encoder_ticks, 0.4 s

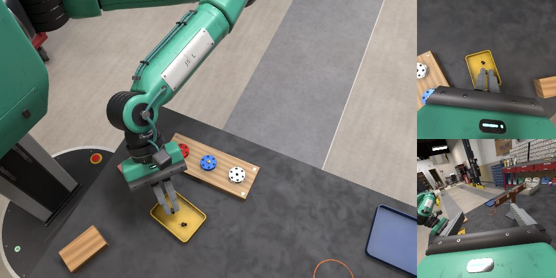R joints 39 40 -9 110 -82 60 -24, 624 -208 282, 46 88 -10, 88 -47 -6, 110. L joints 83 47 -98 139 43 -68 -112, 464 91 39, 51 -33 -80, -55 -83 0, 7. Torso joints 519. Camera 671 -44 701, -30 40 -87, 84 54 -4
2491,2499,1944,3297,1110,2727,1776,110,2992,2584,935,3631,2534,1273,769,7,519

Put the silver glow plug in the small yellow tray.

2491,2499,1944,3296,1110,2727,1776,110,2969,2586,922,3625,2499,1282,772,0,519
